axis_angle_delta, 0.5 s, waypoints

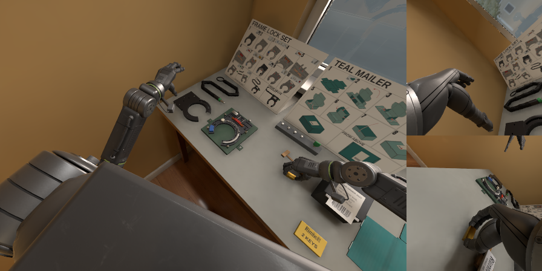R 419 -213 800, 0 0 -100, 27 96 0, 27, tips 13 19 104, 20 58 106, 6 59 105, -8 34 51, -18 33 46. L 520 311 998, 70 0 -71, -71 -1 -70, 81, tips 13 10 103, 18 -89 104, 3 -90 105, -11 -90 102, -24 -88 86. Base. Camera 116 28 1369, 49 22 -84, 40 -91 0

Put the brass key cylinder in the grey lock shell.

right position: 0.0 0.0 0.7; gripper: 1.2; thumb: 0.2 1.8 -0.5; index: -0.1 -1.1 -0.3; middle: -0.1 -0.9 -0.3; ring: 0.0 0.1 -0.3; little: 0.0 0.1 -0.2
left position: 0.0 0.0 0.0; thumb: 0.0 0.0 0.0
base: 0.0 0.0 0.0
